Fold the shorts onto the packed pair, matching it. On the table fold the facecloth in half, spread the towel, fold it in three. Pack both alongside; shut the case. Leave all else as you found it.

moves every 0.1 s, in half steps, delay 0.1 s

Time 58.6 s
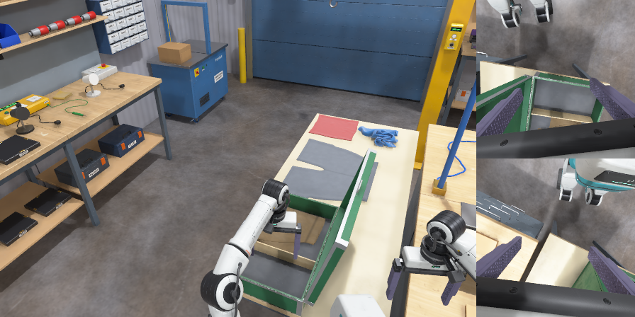C535 R603718388500600500401500515128e640687333 L513732440500600500401500515128e475691381

hold
R520500507504506498500 L496498512504500498500
R553500519509514496500 L494496533510500498500e495510515
R576500527515518494500 L493494546513502499500e495518524
R581500529514518492500e534520493 L490492550513502499500e495518524
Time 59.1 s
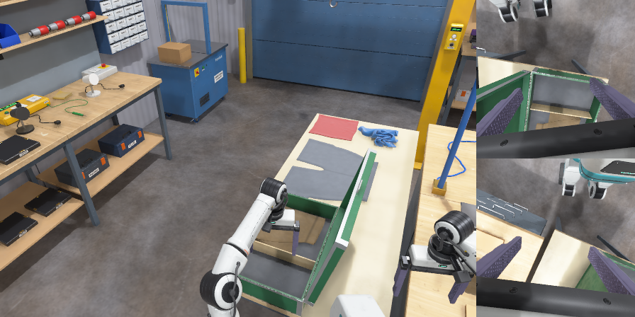C535 R611718390502600505402501522128e642688332 L512731445501600505401500515128e475692382

R579498528514520492500e535522501 L488492548514500498500e495516519
R578498531516520491500e534522499 L488494550514500497500e494516518
R579500528516520491500e532522498 L490492550514502498500e498514516
R579500528514520492500e530524500 L492492549514502498500
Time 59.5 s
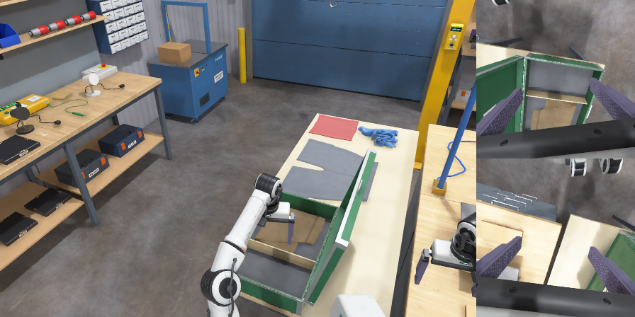C535 R628718397509598515407503536128e649692330 L510729455503599514401500516128e474695387

R581498527514520492500e529524501 L491492547514502498500
R581498527516518491500e529526503 L489492548514500498500
R579498528516518491500e527524502 L490492550514500498500
R579498528514520492500 L490492550514502498500
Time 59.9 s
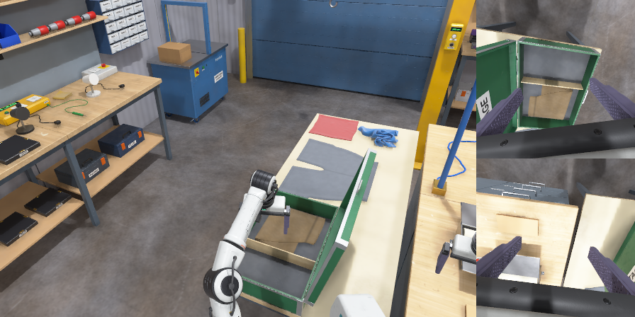C535 R646718402517596524413503550128e656698331 L508728466504597525401500517128e475697390

R581498527514520492500 L490492550514502498500
R581498527516520491500 L489490548514500498500e502516516
R581498527516520491500e519522503 L491492547514500498500e504516516
R579498528516520491500 L489492548514500497500
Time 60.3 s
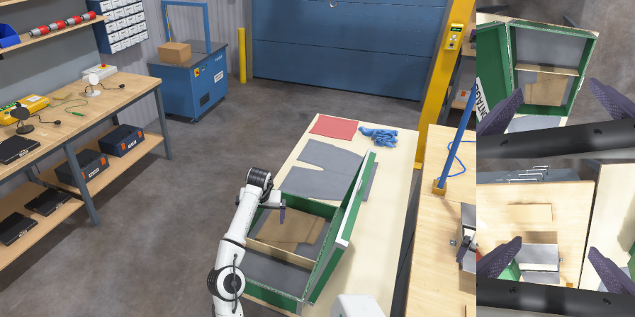C535 R663717408527591531422502563128e660701330 L506726476506594534402500518128e477700393

R558498519510514494500 L492494538512500497500
R525498509
L499498503
R499500498502500499500
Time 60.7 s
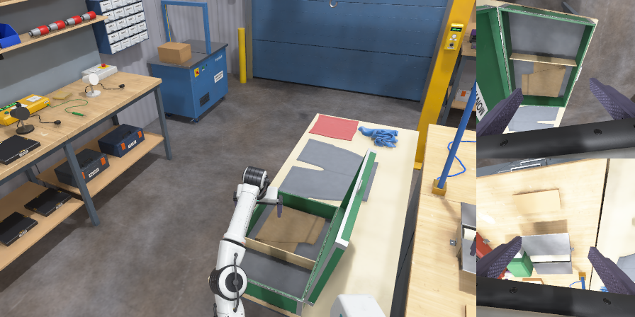C535 R673717412532589533427500569128e662704331 L505725482507591540402500518128e478702395

R500500500
hold
hold
hold
R498500501
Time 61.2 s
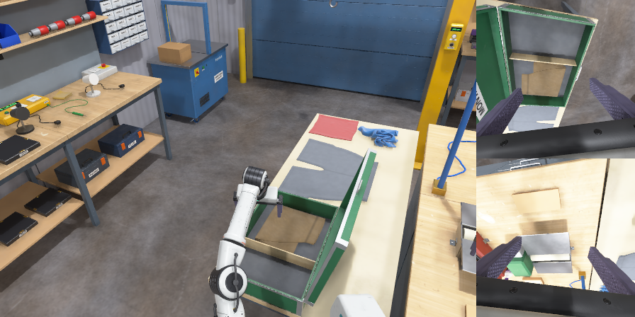C535 R673717412532588534427500569128e663705331 L505725483507591540402500518128e478702395

hold
hold
hold
R500498500
R500490500e500490500 L500492500e502490499
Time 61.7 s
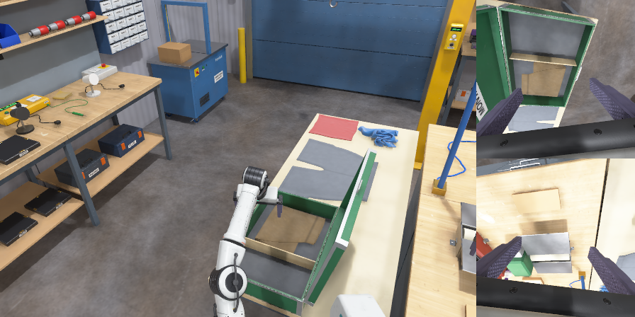C535 R673717412532588534427500569128e663704331 L505725482507591540402500518128e478702395

R500478500e500478500 L500476500e502476499
R499464498e500464500 L500462500e503464501
R499452498e497456503 L500452500e512462504
R500448500e495454504 L498450501e517462504
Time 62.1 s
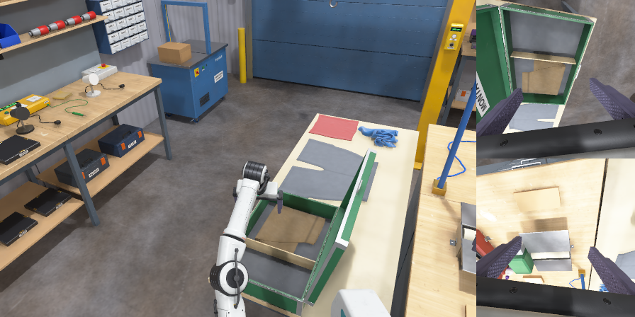C535 R673711412532588534427500569128e662700331 L505719482507591540402500518128e479698395

R501456502e497458503 L500456500e508462503
R500462500e500460500 L500462500e501462502
R500462500e502462499 L500462500e500460500
R500462500e502462499 L500462500e497460499
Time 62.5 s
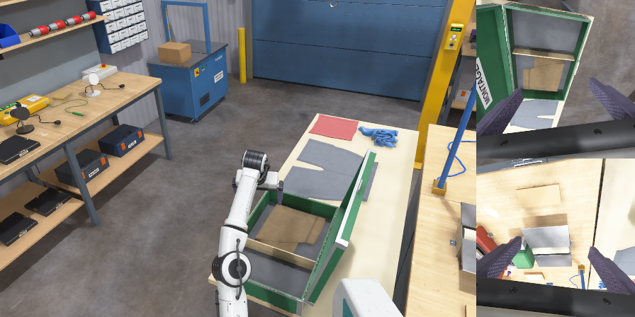C535 R673701412532588534427500569128e662690332 L505709482507591540402500518128e481689395

R500462500e500460500 L500460500e500460500
R500464500e502462499 L498462501e498460501
R500460500e500460500 L500460500e500460500
R500464500e502462499 L500464500e496460500
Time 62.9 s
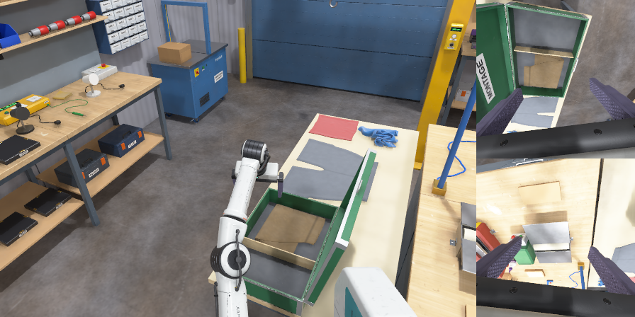C535 R673693412532588534427500569128e662682332 L504700482507591540402500518128e481681395

R500476500e507468495 L502476499e481460497
Re507484497 Le484478498
R500498500
hold
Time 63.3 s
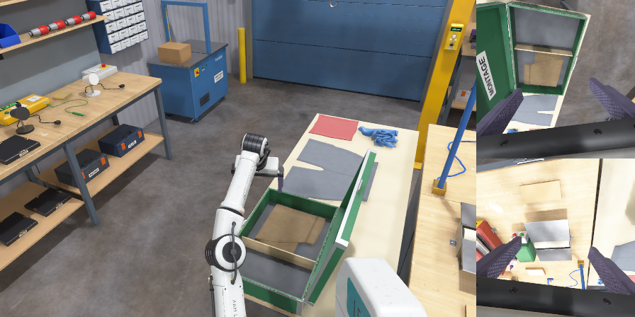C535 R673688412533588534427500569128e663676331 L504696482507591540402500518128e478673395

L501498502
L500498500
R491502499498498501500 L499500492498500501500
R460508502494490502500 L498502464494498502500
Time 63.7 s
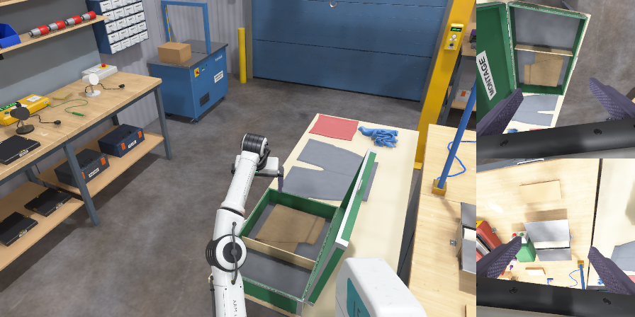C535 R673688412532588534427500569128e662676331 L505696482507591540402500518128e479674395

R425514503490480506500 L497504434492498501500
R412518502488476507500 L492504419489496500500
R410518502488476507500 L492506419489496500500
R413518504488476507500e483486518 L498508421487496501500
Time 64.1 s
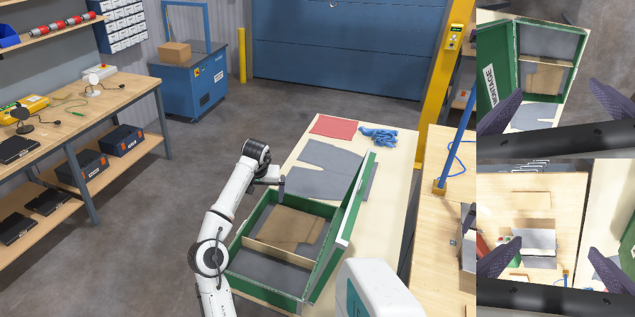C535 R657692412524592532418502557128e661675334 L503697468505594535401500515128e468670388

R414520501488476507500e482484518 L498508421487496501500
R413518499488478507500e481488521 L495506420487496501500e468486464
R412518502488478507500e478488526 L495506420487496501500e470488465
R413518504488476507500 L495506420487496501500e473492470
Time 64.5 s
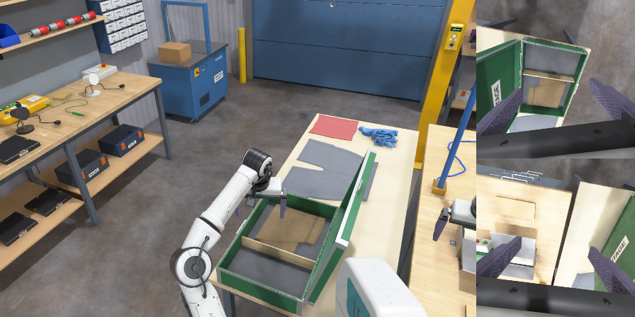C535 R638696413515595526409502542128e657672338 L503699451503596528401500512128e459666380

R414518501488476507500 L496506422487496501500e473494472
R414518501486476508500 L496506422487496501500e475496471
R422514500488478507500 L498504427487496501500e479496476
R452508500493488505500 L497502456
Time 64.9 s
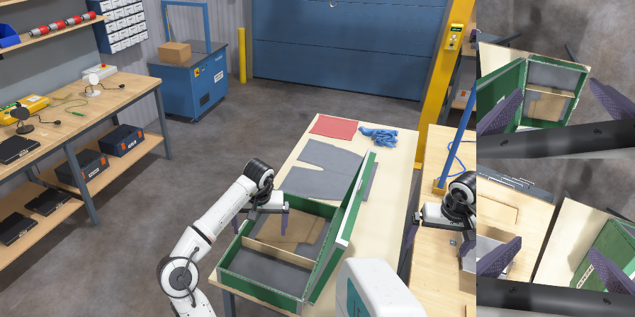C535 R619700413506598518403501525128e652670345 L501700434502598520400500509128e452665373

hold
hold
hold
hold
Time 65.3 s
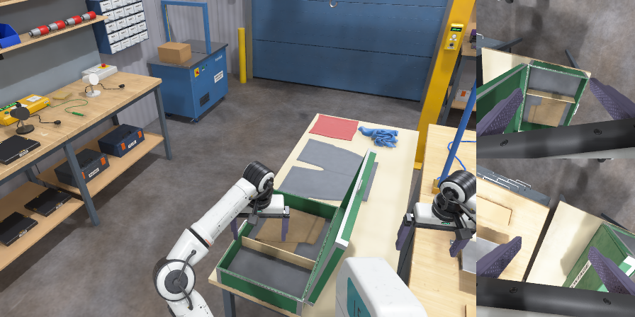C535 R615700413504599517402500522128e650669347 L501700430501598518400500508128e451665372

R500500500
hold
R502500499
hold
hold
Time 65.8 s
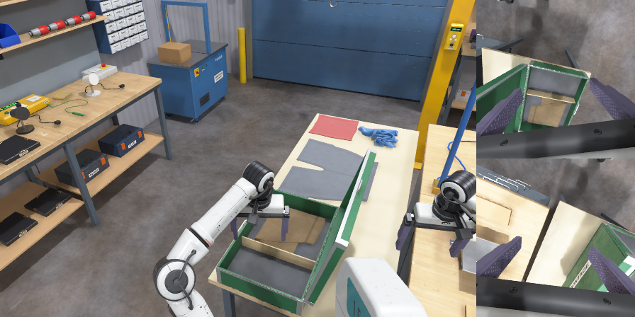C535 R615700413504599517402500522128e650669347 L501700430501598517400500508128e451665372

hold
B500500502
B500500508
B500500516
B500500525
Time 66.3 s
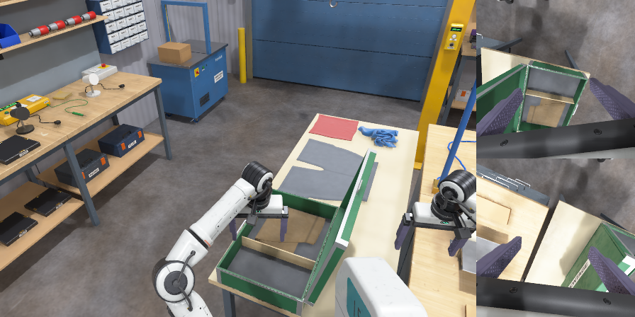C535 R614700414503599517402500520128e650669348 L500700430501598517400500507128e450665371

R498500501 B500500533
B500500540
R498500501 L497500499 B500500547
B500500553
